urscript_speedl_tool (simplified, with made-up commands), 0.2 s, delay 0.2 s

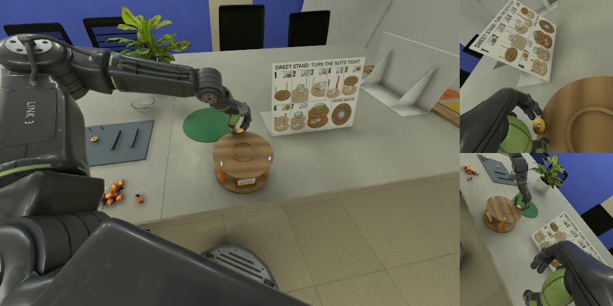R 437 165 191, 1 100 -3, -63 2 77, 36, tips 15 21 125, 23 72 125, 6 73 125, -10 40 66, -22 39 60. L 32 381 426, -1 100 -1, -72 -1 -70, 38, tips 15 -21 124, 24 -73 125, 6 -73 125, -10 -40 66, -21 -39 59. Base. Head 20 50. Camera 510, 0 77 64, 100 0 0

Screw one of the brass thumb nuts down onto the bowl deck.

right: speedl(in_tool([-0.002, -0.002, 0.001, 0.00, 0.00, 0.00]), a=5)
right: rq_move(159)
right: set_thumb([0.000, 0.000, 0.000])
right: set_index([0.000, 0.000, 0.000])
right: set_middle([0.000, 0.000, 0.000])
right: set_ring([0.000, 0.000, 0.000])
right: set_little([0.000, 0.000, 0.000])
left: speedl(in_tool([0.006, 0.000, 0.003, -0.03, 0.01, -1.87]), a=5)
left: rq_move(154)
left: set_thumb([0.000, 0.000, 0.000])
left: set_index([0.000, 0.000, 0.000])
left: set_middle([0.000, 0.000, 0.000])
left: set_ring([0.000, 0.000, 0.000])
left: set_little([0.000, 0.000, 0.000])
set_base([0.000, 0.000, 0.00])
set_head([0.00, 0.00])
